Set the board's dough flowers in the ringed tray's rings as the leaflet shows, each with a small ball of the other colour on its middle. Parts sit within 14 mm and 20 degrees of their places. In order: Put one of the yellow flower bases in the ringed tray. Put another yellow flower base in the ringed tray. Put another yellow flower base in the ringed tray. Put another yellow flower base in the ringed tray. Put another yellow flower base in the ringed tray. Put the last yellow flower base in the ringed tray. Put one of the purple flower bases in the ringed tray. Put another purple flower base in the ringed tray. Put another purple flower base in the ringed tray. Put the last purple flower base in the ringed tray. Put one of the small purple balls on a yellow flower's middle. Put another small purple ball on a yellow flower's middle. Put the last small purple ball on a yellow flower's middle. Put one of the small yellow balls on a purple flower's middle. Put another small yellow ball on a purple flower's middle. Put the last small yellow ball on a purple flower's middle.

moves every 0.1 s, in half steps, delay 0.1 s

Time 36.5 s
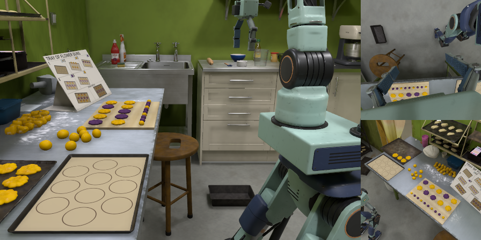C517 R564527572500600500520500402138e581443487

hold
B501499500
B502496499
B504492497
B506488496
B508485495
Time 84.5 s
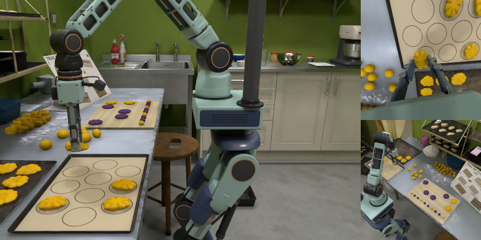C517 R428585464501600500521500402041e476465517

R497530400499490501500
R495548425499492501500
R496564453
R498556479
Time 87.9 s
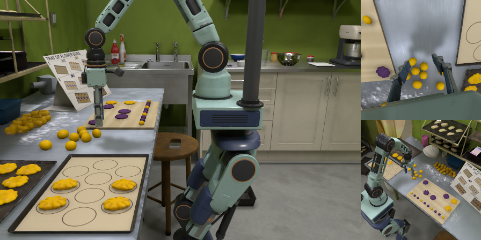C517 R430585528500600499519499402072e489452548

R505500610503504500500
R505500610500504500500
R505500610500504500500e509502546
R505500613503504500500e509504546
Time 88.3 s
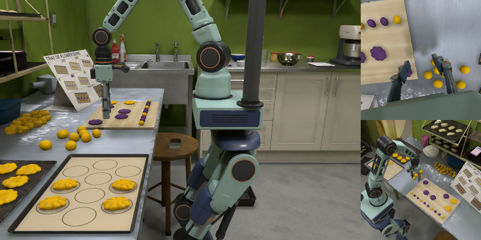C517 R431585553500600499516499401072e492451556

R505500610503504500500
R505500607500506500500
R504500612
R505500613503504500500
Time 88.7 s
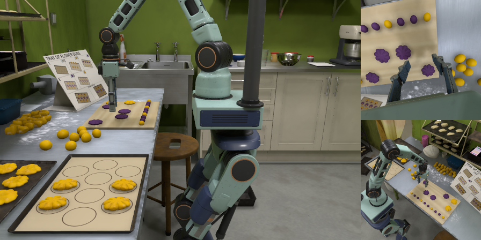C517 R432585577500600499512499401072e493452567

R505500610503504500500
R505500610501504499500
R505500610500504500500
R504500609501504501500
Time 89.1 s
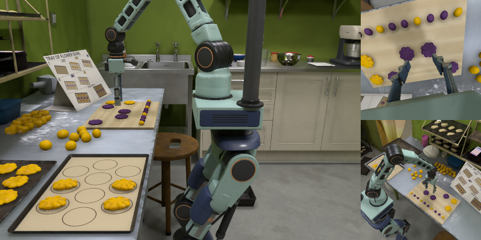C517 R433585601500600499509499400072e493456577

R507500612503504500500
R505502613503504500500
R505502610501504501500
R505502610501506501500
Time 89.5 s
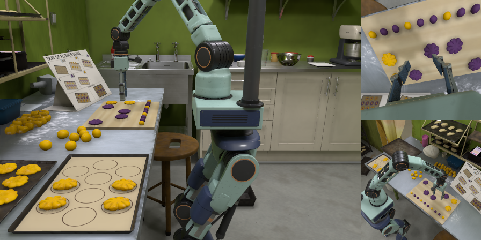C517 R434585625500600500507500400072e493462587

R505508607
R503516598500504500500
R502522572
R500524541
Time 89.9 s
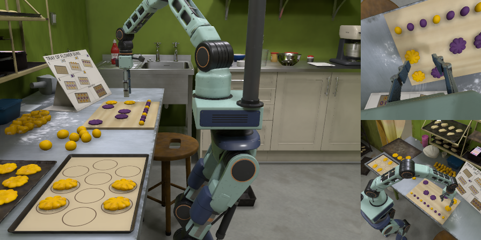C517 R435587649500600499503499400072e492473599

R502516518
hold
hold
hold
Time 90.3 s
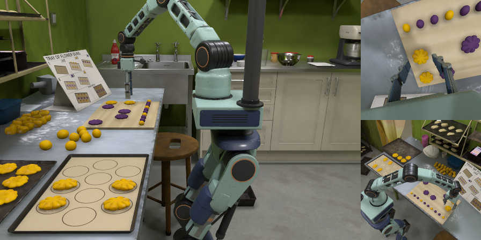C517 R435590654500600499503499400072e491477602

hold
R499520499
R498538496501502501500
R498542496
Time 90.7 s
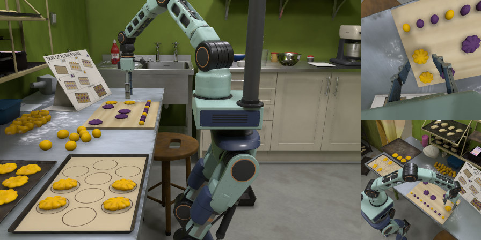C517 R435591654500600500503500400072e490477602

R500532500500500500471
R500520500e499512510
R500508500e502506507
Re501502501
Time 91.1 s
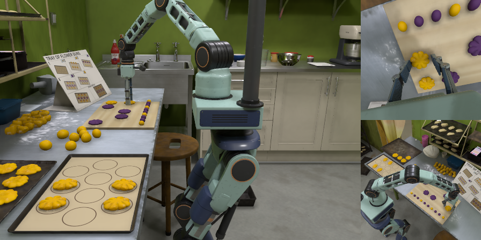C517 R435599654500600500502500400061e489480604

hold
hold
hold
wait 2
R500488500
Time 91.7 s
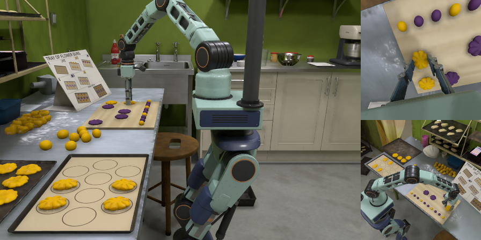C517 R435599654500600500502500400043e489480604

R500472500
R500454500
R500448500
R500466500
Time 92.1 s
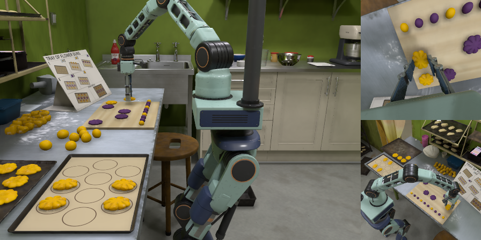C517 R435592654500600500502500400043e491478603

hold
hold
hold
hold
R502488483
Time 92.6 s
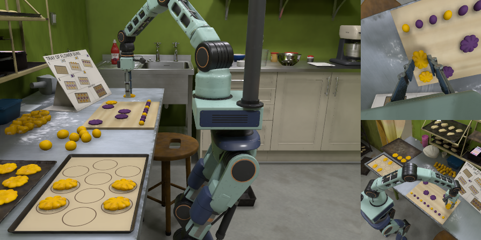C517 R435589654500600500502500400043e491476602

R505478462500502500500
R510478430500504500500
R514486402500504500500
R516492390500504500500
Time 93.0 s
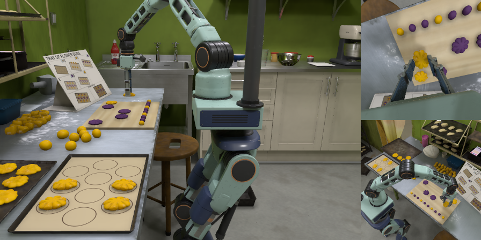C517 R436586645500600500501500400043e493470596

R518496389499504499500
R518500389499506499500
R518500389499506499500
R517498386499504499500
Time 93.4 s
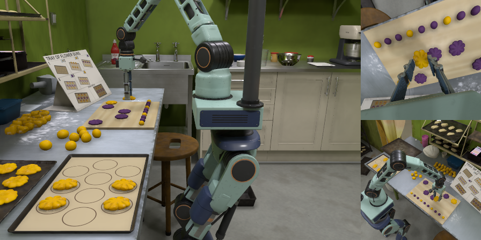C517 R440585621500600501497501400043e496458583

R516500387499504499500
R516500390499504499500
R518500389497504500500
R516500387497504500500e518478457
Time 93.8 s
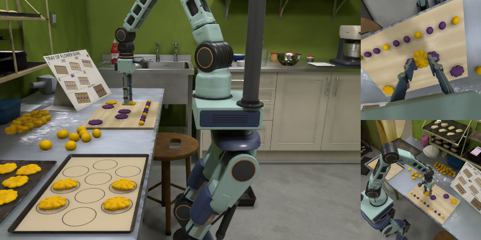C517 R444585597500600501494501400043e499451570

R517500386499504499500e514482458
R518500389499506499500
R518500389
R516500387497504500500
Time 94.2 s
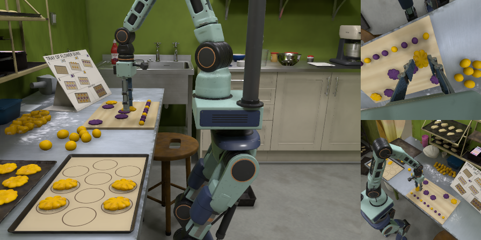C517 R448585572500600501490501400043e503447560

R516500387497506500500
R516500387
R516500387499504499500
R517500386499504499500
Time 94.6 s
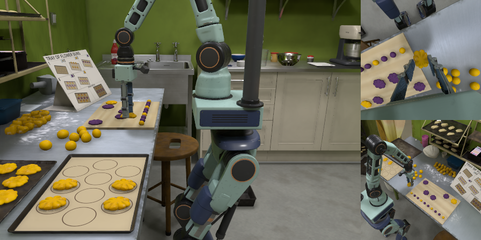C517 R451585548500600501487501401043e505445550

R517500386497504500500
R517500386497504500500
R516500387499506499500
R515500386
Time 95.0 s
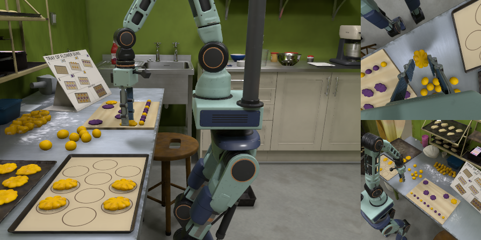C517 R456584523500600501483501401043e505444542

R515502389497504500500
R518502389497504500500
R519500384497506500500
R518502389
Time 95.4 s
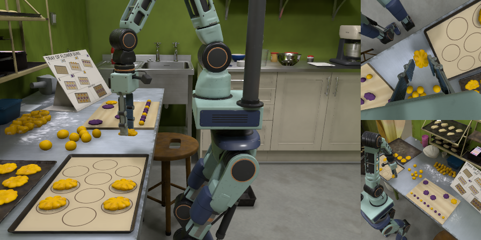C517 R459585498500600501480501402043e501446534

R516506387497504500500
R515518389497504500500e462528447
R517532399499504499500e461534442
R512550424499504499500e462538441
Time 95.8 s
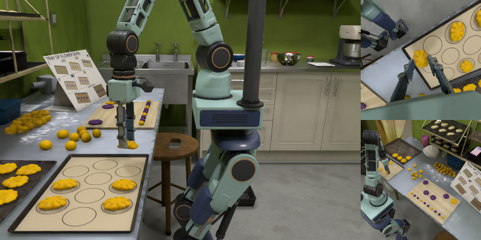C517 R463587474500600501477501403043e495451523

R506562454e465538449
R502554480e474528466
R500538494e485518481
R500520500e493508493
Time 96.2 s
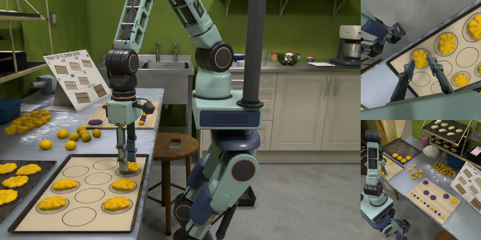C517 R465598462501600501475501403043e487459511

R500508503499500501521e497502500
hold
hold
hold
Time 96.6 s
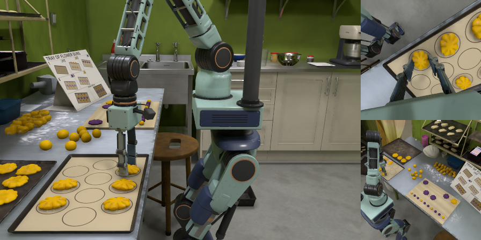C517 R465601462500600500475500403053e486460510

hold
hold
R500482500
R499460504
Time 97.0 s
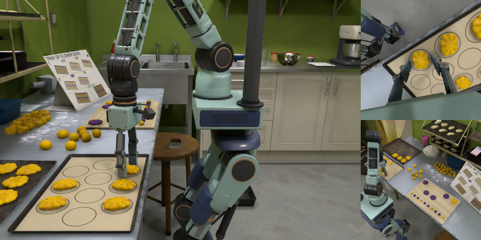C517 R465601462500600500475500403064e486460510

R493440526
R487432550500498500508
R478446575
R475470593501498499500
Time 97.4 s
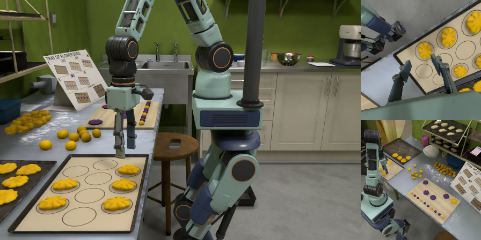C517 R463587470499600499476499403068e492453519

R471488603501498499500
R471494606501498499500
R471498606501496499500
R471500603
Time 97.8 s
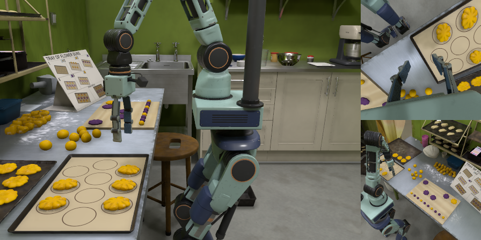C517 R457585492500600499477499403072e497448531

R471500603501498501500
R471500606501498501500
R470500608503498500500
R471500603503496500500
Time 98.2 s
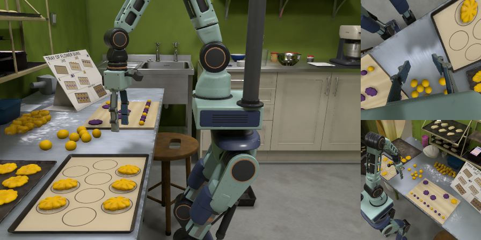C517 R450585515500600499479499402072e499446540

R471500606
R471500606501498501500e495504541
R471500606501498501500
R471500603503498500500
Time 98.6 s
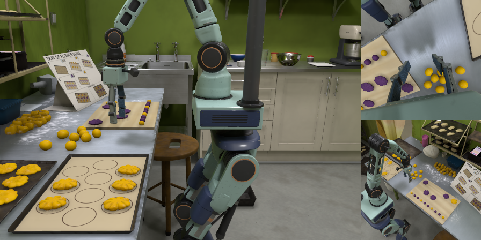C517 R444585538500600499481499402072e499447548

R471500603503498500500
R469500605501496501500
R472500605
R471498606503498500500
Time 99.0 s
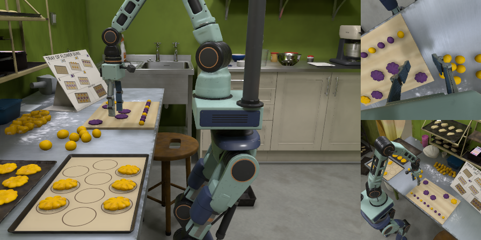C517 R437585560500600499484499401072e496449557

R471500606503498500500
R469500605500498500500
R471500606500498500500
R471500606501496501500e487526553
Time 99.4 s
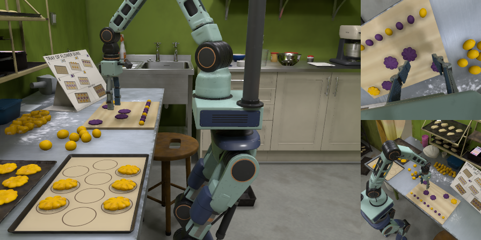C517 R430585583500600499485499401072e493453567

R471500603e487530553
R471500603501498501500e485532549
R471500603501498501500e484536547
R471500606503498500500e482540549
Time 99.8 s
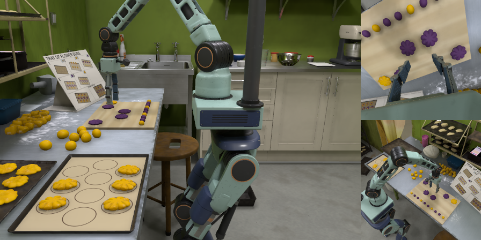C517 R424585606500600499488499401072e489460579

R472500605503498500500
R471500603501496501500
R469502605
R472504602501498501500
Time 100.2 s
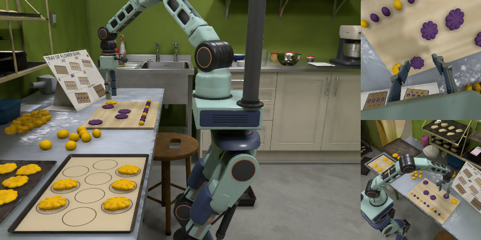C517 R418585629500600499490499400072e485470590

R472510602
R475516593501498501500
R481522569
R489522539
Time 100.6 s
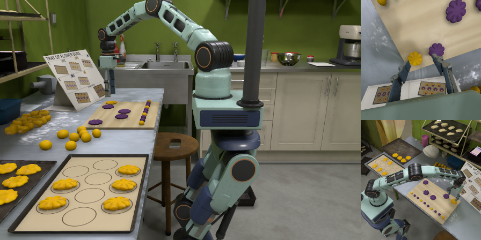C517 R412587650501600499492499400072e479486601

R494514516
hold
hold
hold
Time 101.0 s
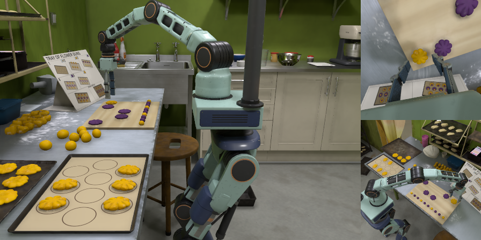C517 R411590653500600500492500400072e477492603

hold
R501520501
R500538503
R500542503
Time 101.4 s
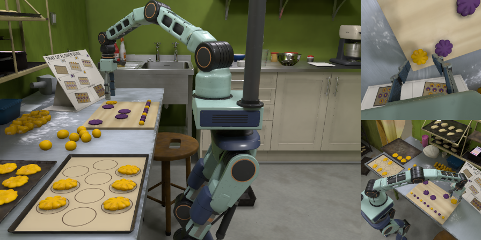C517 R411593653500600500492500400072e477492603

R500532500500500500471
R500518500
R500510500
hold
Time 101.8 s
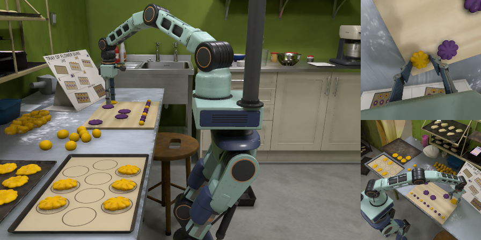C517 R411598654500600500492500400055e476496604

hold
R500500500500500500497
hold
hold
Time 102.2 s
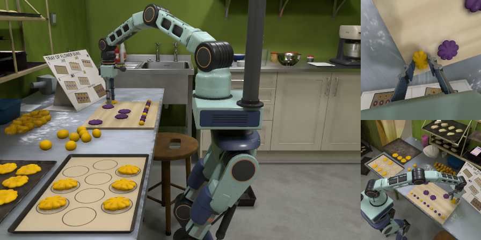C517 R411599653500600500492500400041e476496604

R500498500
R500488500
R500472500
R500456500
R500448500
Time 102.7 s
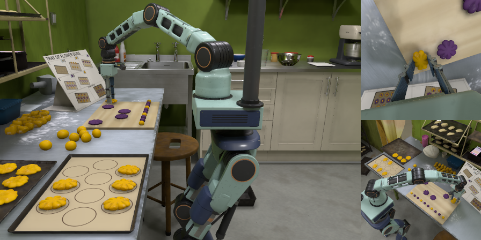C517 R411596653500600500492500400041e477494604

R500464500
R500488500
hold
hold
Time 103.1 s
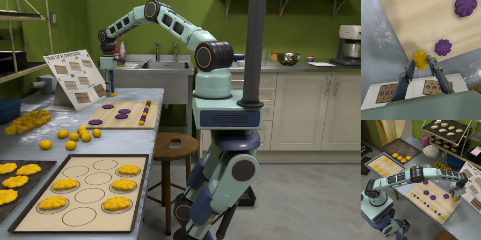C517 R411589653500600500492500400041e478491603

R501490482
R502480462500498500500
R505478429500496500500
R507486403500494500500
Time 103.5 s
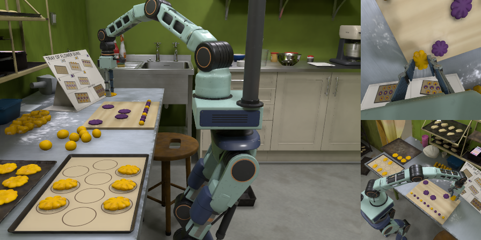C517 R411587649500600500492500400041e479487601

R508492388500494500500e519434455
R507496385500494500500
R509498389499494499500
R509500389499492499500
